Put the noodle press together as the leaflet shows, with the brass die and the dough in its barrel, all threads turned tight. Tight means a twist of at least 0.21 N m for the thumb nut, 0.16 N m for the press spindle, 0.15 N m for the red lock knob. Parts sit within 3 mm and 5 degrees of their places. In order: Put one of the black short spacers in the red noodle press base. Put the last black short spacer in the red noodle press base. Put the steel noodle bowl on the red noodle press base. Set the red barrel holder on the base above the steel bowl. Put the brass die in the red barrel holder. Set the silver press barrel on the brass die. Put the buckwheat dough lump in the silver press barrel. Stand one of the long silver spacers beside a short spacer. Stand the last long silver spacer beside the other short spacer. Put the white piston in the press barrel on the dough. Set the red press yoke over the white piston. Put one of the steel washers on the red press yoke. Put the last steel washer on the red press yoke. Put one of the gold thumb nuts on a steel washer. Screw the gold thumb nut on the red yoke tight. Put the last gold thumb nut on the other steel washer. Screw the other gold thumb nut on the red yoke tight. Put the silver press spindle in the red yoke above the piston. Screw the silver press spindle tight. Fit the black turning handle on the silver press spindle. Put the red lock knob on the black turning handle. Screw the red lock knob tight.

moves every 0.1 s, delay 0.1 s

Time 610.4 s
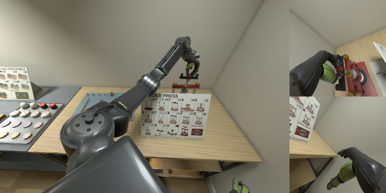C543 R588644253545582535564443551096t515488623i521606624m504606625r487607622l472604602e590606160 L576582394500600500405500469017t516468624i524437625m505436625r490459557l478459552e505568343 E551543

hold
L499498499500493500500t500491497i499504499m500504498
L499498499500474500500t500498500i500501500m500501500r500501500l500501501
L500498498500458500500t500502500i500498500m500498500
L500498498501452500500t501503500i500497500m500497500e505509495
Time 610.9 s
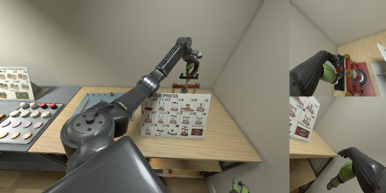C543 R588644253545582535564443551096t515488623i521606624m504606625r487607622l472604602e590606160 L576582394500600500416500446019t516470624i524436625m505435625r490459557l478459552e505573342 E551543

L500499499500451501500i500497500
L499499499500450501500i500499500
L500499499500450500500t499497500i500504500m501505500r500500509l501501507
L500499499500451500500m501505500
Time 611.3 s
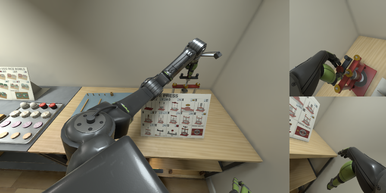C543 R588644253545582535564443551096t515488623i521606624m504606625r487607622l472604602e590606161 L577582395501600500484500401022t516471624i524435625m506434625r490460559l478460554e513570338 E551543

L499499498500467501500m500505500
L499499498500506501500t501495499i499500500m500501499r500500501
L498500498500539501500t502489497i498503499m500505497r500500497l500500498
L497500499500552500500t502485495i498507498m500508496l501500497
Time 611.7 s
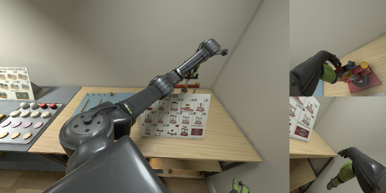C543 R587644253545582535564443551096t515488623i521606624m504606625r487607622l472604602e589606161 L576582394500600500494500400019t516469624i524436625m506435626r490460565l479461559e513570337 E551543

L498499500500555500500r500500497
L499499500499555500500t499486496i499509497m500509497r500500497l501499498
L499499499499555499500t499491497i499506498m500506498r500500499l500500499
L499498499500553499500t499498500i500501500m500501500r500500501l500500501
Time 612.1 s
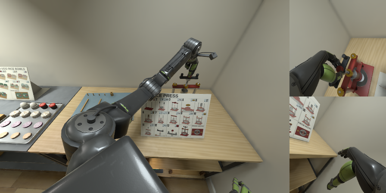C543 R588644253545582535564443551096t515488623i521606624m504606625r487607622l472604602e590606160 L576582394499600500423499436017t518468624i523436625m506436625r490460561l479460556e505572342 E551543

L499498499500544499500t499501500i500498500m500498500
L500498498500508499500t498503500i500497500m500496500
L500499498500471499500
L499500499500452500500m500499500
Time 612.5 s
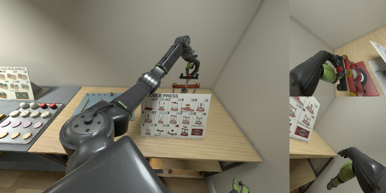C543 R588644253545582535564443551096t515488623i521606624m504606625r487607622l472604602e590606161 L576582394500600500409500458023t518471624i523433625m506433625r490460563l479460557e504570343 E551543

L499499499500446500500
L500498498500445500500t498502500r500500502l500500501
L501499498500445500500t497498500i500503500m500503500r500500503l500501503
L501499499500446501500t498497500i500504500m500504500e530480485
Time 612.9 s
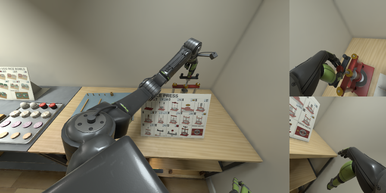C543 R588644253545582535564443551096t515488623i521606624m504606625r487607622l472604602e590606161 L576582394501600500459500409024t517472624i523432625m506433625r490460564l479461558e511572339 E551543

L500498499500448501500i500504500m500504500
L499497499501478501500t499500500i500500499m500501500
L498498498501520501500t501493498i500502499m500503498r500500499l500499498
L497499499500546500500t501487496i499506498m500507497r500500497l501500497
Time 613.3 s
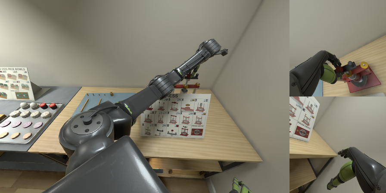C543 R587644253545582535564443551096t515488623i521606624m504606625r487607622l472604602e589606161 L576582394500600500496500400020t515469624i524435625m506434625r490460565l479461559e514569337 E551543

L497498499500554500500t501485496i499507499m500508497l501500497
L498498500500556500500i499508498r500500497l501499497
L499498499500556500500t496487496i499509498r500500497l501500497
L500498499500546499500t493488496r500500497l500500498
